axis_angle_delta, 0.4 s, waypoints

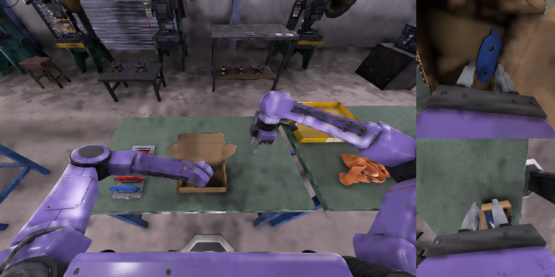R 475 -201 241, 0 0 -100, -100 -2 0, 31. L 456 31 43, 47 1 -88, 88 1 47, 46. Base. Head 0 50. Camera 127 0 705, 64 0 -77, 0 -100 0

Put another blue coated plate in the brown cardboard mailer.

right position: 0.0 0.1 0.1; rotation: 0.97 0.01 0.26 0.2
left position: -0.1 0.2 3.8; rotation: 0.00 0.87 -0.49 0.2; gripper: 3.7
base: 0.0 0.0 0.0
head: 0.1 0.0
